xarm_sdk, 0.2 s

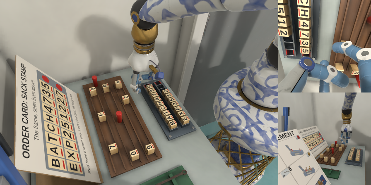R 413 -194 94, 1 -1 -100, 90 -44 1, 36, tips 0 29 102, 21 12 146, -21 12 147. Base. Camera 627 233 568, -29 -62 -73, -91 42 1
arm.set_servo_cartesian([413.1, -193.9, 94.0, 179.5, 0.3, 63.9])
arm.set_gripper_position(213)
arm.move_thumb(0.0, 28.8, 102.3)
arm.move_index(21.0, 11.8, 146.4)
arm.move_middle(-21.5, 12.0, 147.0)
base.move(0.0, 0.0, 0.0)

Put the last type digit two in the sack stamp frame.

arm.set_servo_cartesian([430.3, -195.2, 91.6, 179.5, -0.2, 41.9])
arm.set_gripper_position(211)
arm.move_thumb(0.0, 28.2, 101.9)
arm.move_index(21.5, 12.0, 146.4)
arm.move_middle(-20.9, 11.3, 146.7)
base.move(0.1, -0.1, 0.0)
